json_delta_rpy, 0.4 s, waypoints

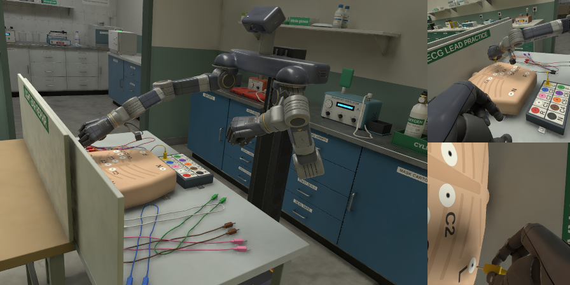R 773 -125 128, 47 -56 -68, 79 61 5, 2, tips 16 35 124, 17 58 125, 6 45 62, -10 43 56, -22 42 51. L 414 323 258, -18 -50 -85, -75 63 -21, 11, tips 15 -28 124, 15 -65 125, 6 -44 74, -10 -40 66, -21 -39 60. Base. Camera 1071 1078 590, -57 -76 -33, -82 57 10

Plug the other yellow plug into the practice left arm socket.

{"right": {"position": {"x": -0.3, "y": 1.3, "z": -11.5}, "rotation": {"roll": 0.2, "pitch": -0.9, "yaw": 0.0}, "grip": 0.00, "thumb": {"thumb_x": 2.0, "thumb_y": 11.0, "thumb_z": -4.0}, "index": {"index_x": 0.0, "index_y": -11.0, "index_z": -4.0}, "middle": {"middle_x": 0.0, "middle_y": 0.1, "middle_z": 0.1}, "ring": {"ring_x": -0.2, "ring_y": 0.2, "ring_z": -0.3}, "little": {"little_x": 0.7, "little_y": -0.9, "little_z": 0.7}}, "left": {"position": {"x": 0.1, "y": -0.1, "z": -0.2}, "rotation": {"roll": 0.1, "pitch": 0.0, "yaw": 0.0}, "grip": 0.12, "thumb": {"thumb_x": 0.0, "thumb_y": 0.2, "thumb_z": -0.1}, "index": {"index_x": -0.7, "index_y": -0.2, "index_z": 0.1}, "middle": {"middle_x": -0.1, "middle_y": 0.1, "middle_z": -0.7}, "ring": {"ring_x": 0.0, "ring_y": -0.4, "ring_z": -0.5}, "little": {"little_x": 0.2, "little_y": 0.0, "little_z": 0.1}}, "base": {"forward": 0.0, "left": 0.1, "turn_left": 0.0}}
